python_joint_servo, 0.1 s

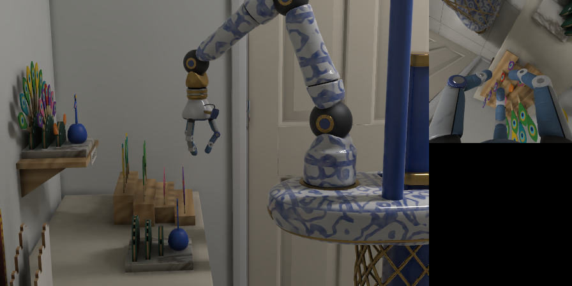R joints 31 14 3 115 -1 52 -27, 402 -185 1005, -1 0 -100, 100 0 -1, 34, tips 0 -26 147, 21 13 146, -22 13 146. Torso joints 552. Base. Camera 484 1618 1394, -7 -98 -20, -100 7 -1
arm.servo_j([0.547, 0.243, 0.057, 2.004, -0.017, 0.904, -0.478])
arm.gripper.move(0.034)
arm.move_thumb(0.000, -0.026, 0.147)
arm.move_index(0.021, 0.013, 0.146)
arm.move_middle(-0.022, 0.013, 0.146)
torso.move(0.552)
base.move(0.000, 0.000, 0.000)

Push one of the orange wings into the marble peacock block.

arm.servo_j([0.548, 0.243, 0.057, 2.004, -0.016, 0.904, -0.480])
arm.gripper.move(0.035)
arm.move_thumb(0.000, -0.026, 0.146)
arm.move_index(0.022, 0.013, 0.146)
arm.move_middle(-0.021, 0.013, 0.147)
base.move(0.036, 0.002, -0.002)
